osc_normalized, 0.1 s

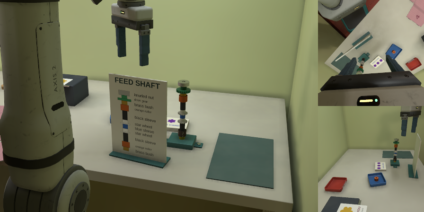R 433 108 247, 0 0 -100, 33 94 0, 89. Camera -267 -440 483, 77 51 -38, 56 -83 0

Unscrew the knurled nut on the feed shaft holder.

[0.058, -0.063, -0.008, 0.002, 0.002, -0.271, 0.10]
